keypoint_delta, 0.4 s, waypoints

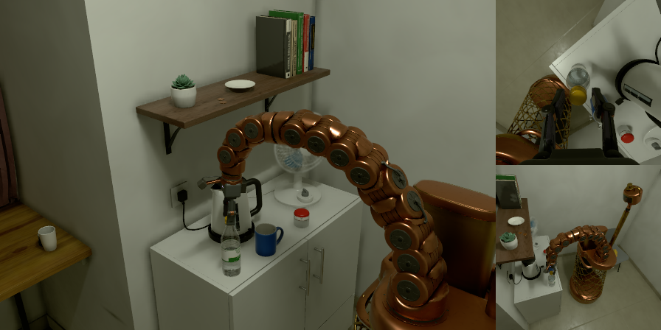R -77 822 1366, -9 100 -2, -24 0 97, 46. Camera 1042, -1 42 91, 100 2 0

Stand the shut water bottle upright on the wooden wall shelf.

R500500500503500488497500513
